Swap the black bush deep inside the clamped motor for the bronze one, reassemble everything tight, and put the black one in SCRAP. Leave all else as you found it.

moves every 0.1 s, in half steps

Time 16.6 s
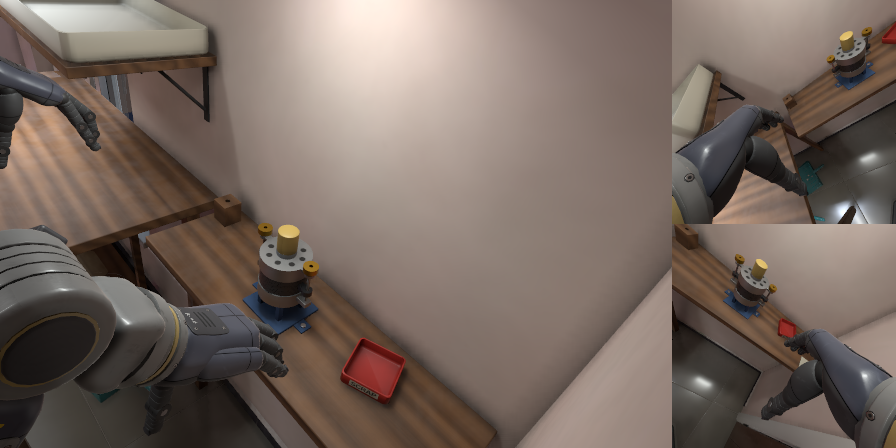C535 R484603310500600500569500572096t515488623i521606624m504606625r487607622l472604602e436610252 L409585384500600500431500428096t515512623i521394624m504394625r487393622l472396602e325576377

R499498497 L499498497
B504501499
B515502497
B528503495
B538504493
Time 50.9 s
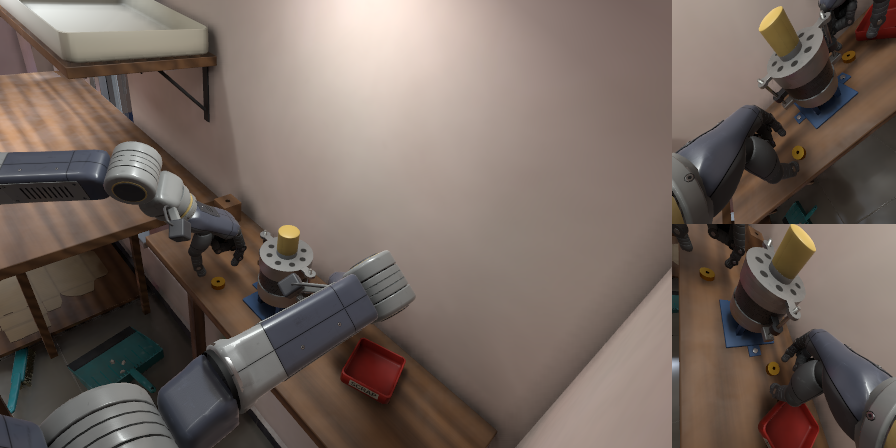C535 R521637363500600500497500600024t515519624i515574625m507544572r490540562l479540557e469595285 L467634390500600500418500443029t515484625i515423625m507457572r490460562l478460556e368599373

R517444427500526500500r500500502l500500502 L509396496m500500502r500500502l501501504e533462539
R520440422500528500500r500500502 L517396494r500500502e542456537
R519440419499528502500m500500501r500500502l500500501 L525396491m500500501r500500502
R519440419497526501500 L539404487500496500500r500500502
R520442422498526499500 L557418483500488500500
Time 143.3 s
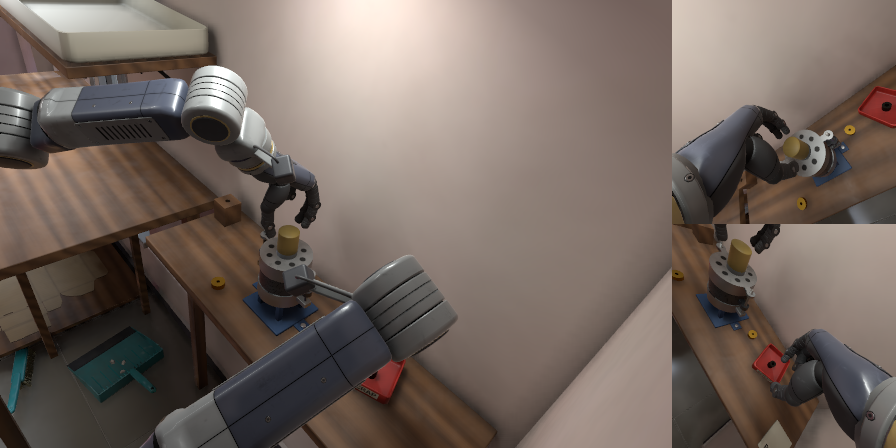C535 R528619339499600500527500596022t515521624i515572625m507544574r490540566l478539560e467600274 L495602383500600501425501434046t515484624i524423625m506423625r490459563l479461558e400575378

R474554581500470500500 L416486520498510499500r500500502l500500502e433528534
R474554581500472500500 L402508524497512501500
R475554578501472498500 L408542522499514502500r500501501
R477550574501474498500 L424568518500512500500r500501501
R482542561503478499500 L446588511
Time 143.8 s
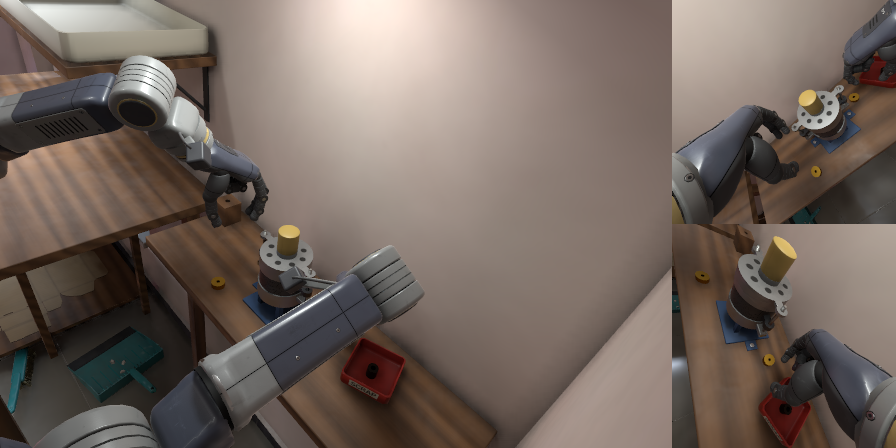C535 R522634361500600499500501600022t515521624i515572625m507544574r490540566l478539560e470595283 L473608388500600501418501442046t515484624i524423625m506423625r490460565l478461559e379588382

R486532547503484499500 L464598508499502502500e444546474
R491516525501492498500 L477602504e458538472
L486600501e469534469
L492586498e479526472
R497498496502500501500 L495564497e487516482
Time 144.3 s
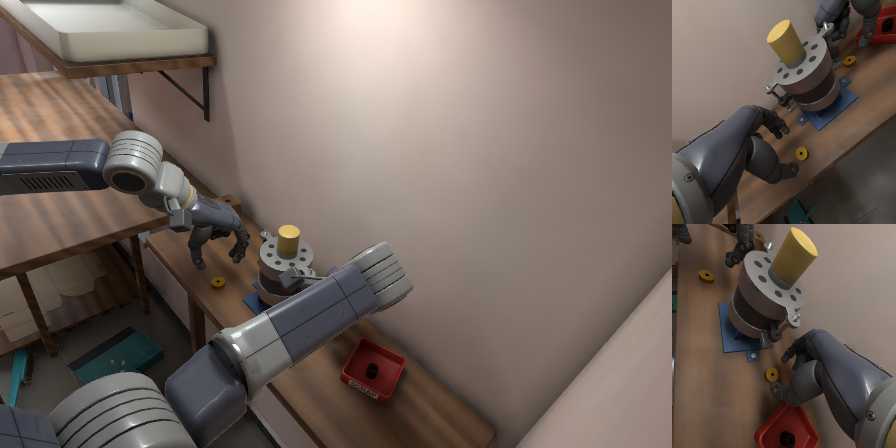C535 R520639367500600500493500600022t515521624i515572625m507544574r490540566l478539560e471592287 L467633390500600500418500443046t515484624i524423625m506423625r490460566l478461560e368598374

R499500497 L496534498
hold
hold
hold
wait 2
Li500498500
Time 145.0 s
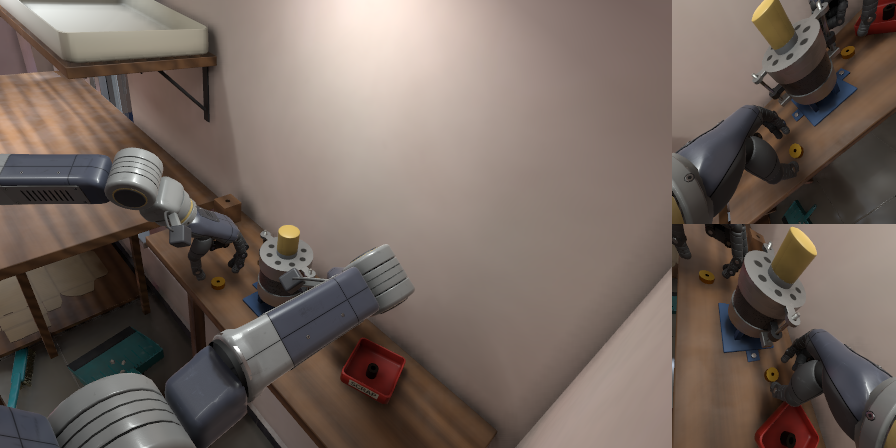C535 R521639367500600500493500600022t515521624i515572625m507544574r490540566l478539560e471592287 L467639390500600500418500443046t515484624i524423625m506423625r490460566l478461560e367599373

Lt500506501i498491501m499509497
Lt500517501i495481501m499525480
Lt500524499i494478499m500532460
Lt501521498i494482497m500520461
Li498490498m501507476
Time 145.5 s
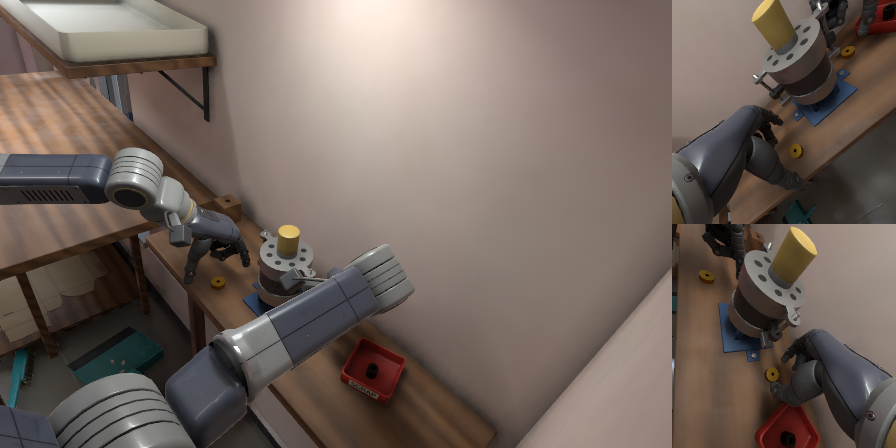C535 R521639367500600500493500600022t515521624i515572625m507544574r490540566l478539560e471592287 L467639390500600500418500443068t515509624i517397624m506456583r490460566l478461560e367599373

Li498496499m501502490
Lm500501494
Lm500500495
R498508499 L498510499t499493501i499508501
R497526501498498499500 L498528499501502498500t500489501i500511501
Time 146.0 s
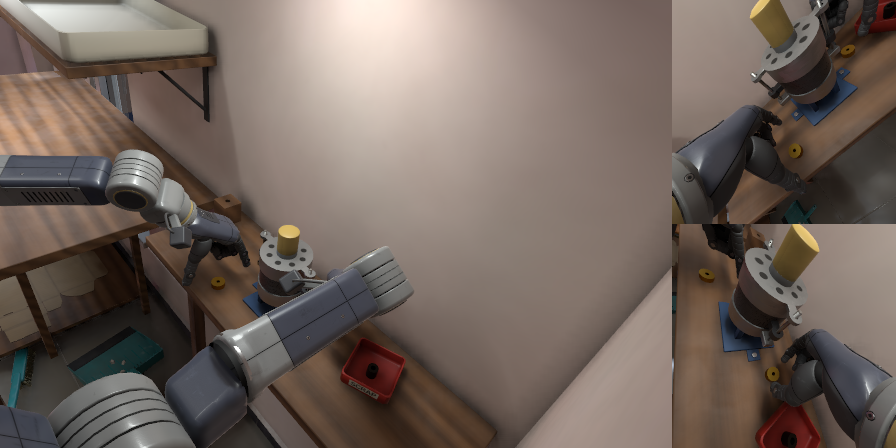C535 R521640367500600500493500600022t515521624i515572625m507544574r490540566l478539560e471592287 L467640390500600500418500443068t515510624i515397625m506456575r490460566l478461560e367600372

R497536501 L498538499t500486501i500513501
R497532501 L498534499t500488500i500513500
R496520498 L498522499t500489500i500513500
Lt500487500i500512500
R499500497 Lt500488500i500512500
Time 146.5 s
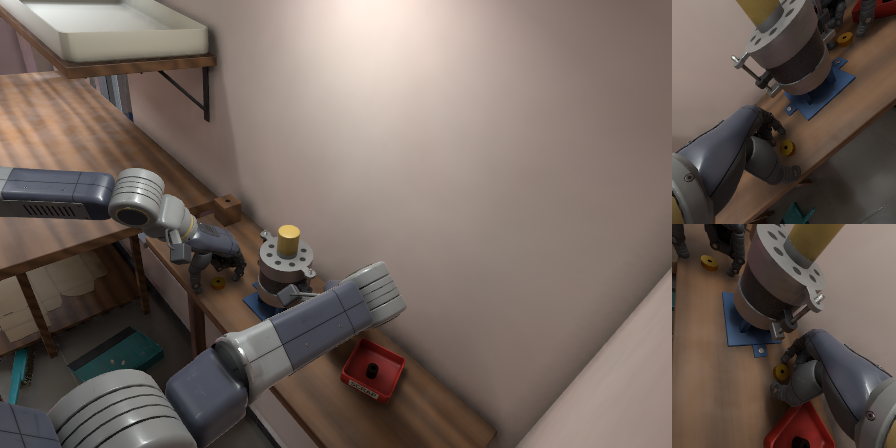C535 R520647367500600499492501600022t515521624i515572625m507544574r490540566l478539560e471592288 L467647390500600500417501444034t515488625i515421625m506456574r490460566l478461560e366601370

Lt500489500i500505500
Li500505500
Lt500498500
Lt500501500i500501500
Lt501492498i501510498m500500498r500500499l501500499
Lt500499500i500501500m500501500r500500501l501500500
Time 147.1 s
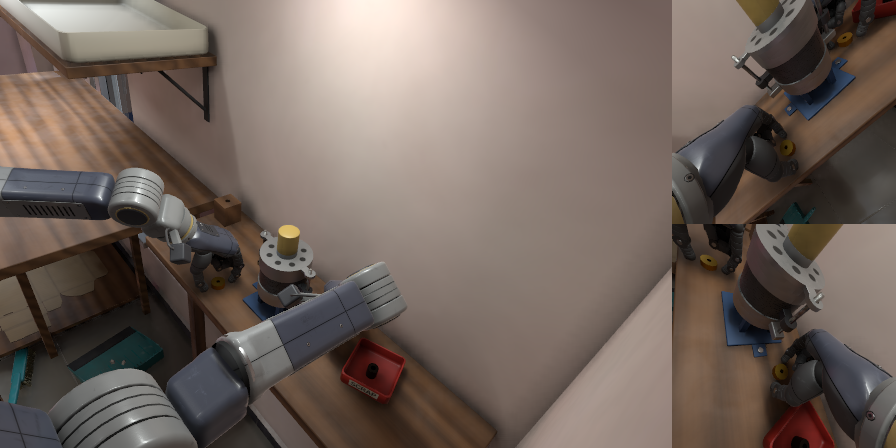C535 R520647367500600499492501600022t515521624i515572625m507544574r490540566l478539560e471592288 L467647390500600500417500444021t515479624i516428625m506456574r490460566l479461559e366601370

Lt500491499i500508499m500500499r500500499l500500499
Lt499503501i499496501m500500501r500500501l500500501
hold
hold
hold
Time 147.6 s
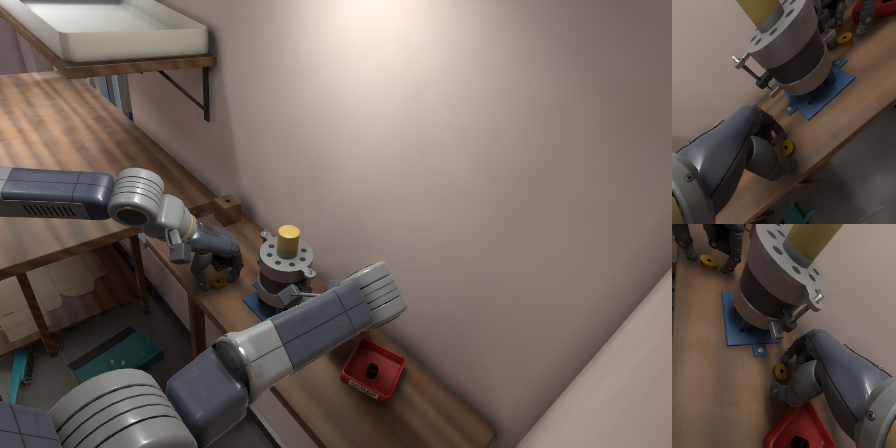C535 R520647367500600499492501600022t515521624i515572625m507544574r490540566l478539560e471592288 L467647390500600500417501444021t515479625i515428626m506457574r490460566l479461560e366601370

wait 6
Rt500504500i500496500 Lt500493500i500506500
hold
Rt500504500i500496500 Lt500494500i500506500
Rt500504500i500496500 Lt500494500i500506500
Ri500496500 Li500506500
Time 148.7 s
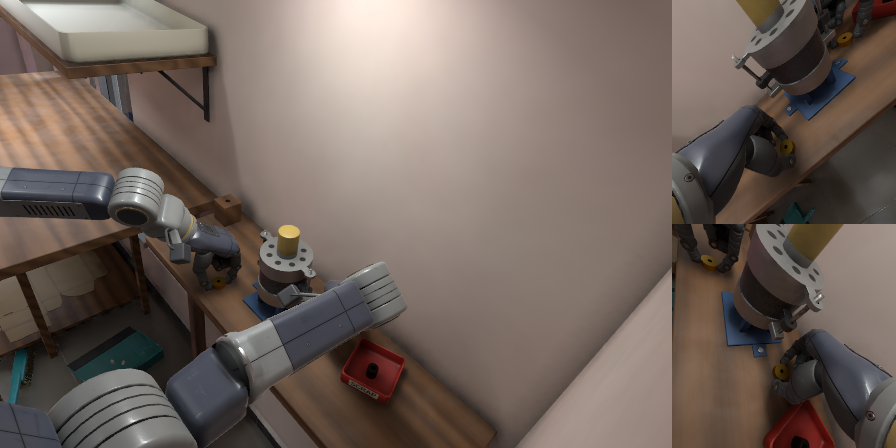C535 R520647367500600499492501600014t515527624i515567625m507544574r490540566l478539560e471592288 L467647390500600500417501444011t515472625i515435626m506457574r490460566l479461560e366601370

Rt500503500i500496500 Lt500499499i500502499
Rt500503500i500496500 Lt501495498i501506498m500500499r500500499l500500499
Rt500504500i499500500 Lt501490497i501510497m500500497r500500497l501500497
Rt500501500i500498500 Lt501487497i501511497
Rt500505498i501494498m500500499r500500498l500500498 Lt501488497m500500497r500500497l501500497
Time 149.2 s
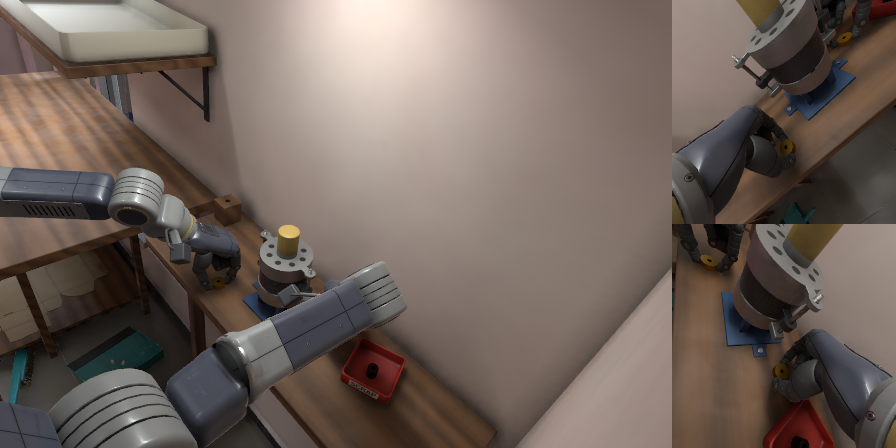C535 R520647367500600499492501600011t515528624i515565626m507544574r490540566l478539560e471592288 L467647390500600500417500444009t515471624i515436625m506456572r490460564l479461557e366601370

Rt501509498i502488497m500500497r500500497l501500497 Li502511497m500500497r500500497l501500497
Rt501510498r500500497 Lm500500497r500500497
R496496498m500500497r500500497l501501497 Lm500500497r500500497l500500498
R496494498t500511497m500500497r500500497 L499494497m500500497r500500497l500500498
R498482499m500500497r500500497l500500498 L499484497
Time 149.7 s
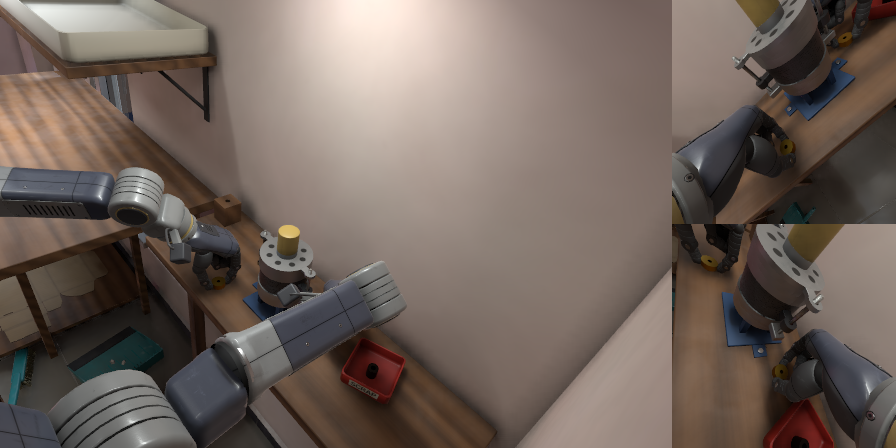C535 R520646367500600499492501600009t515529624i516563625m507544569r490540561l479540555e471592288 L467646390500600500417500444009t515471624i516436625m506456567r491460559l479461554e366601370

R498462499t501511497m500500497r500500497l500500498 L498470499m500500497r500499498l500499498
R496438498 L500450500
R496414500i501489497m500500497r500501497l500501498 L500430500e513480526
R493396501 L505414498m500499498r499499499l500499499e520472534
R487388502m500500497l500501498 L511408501e529466534
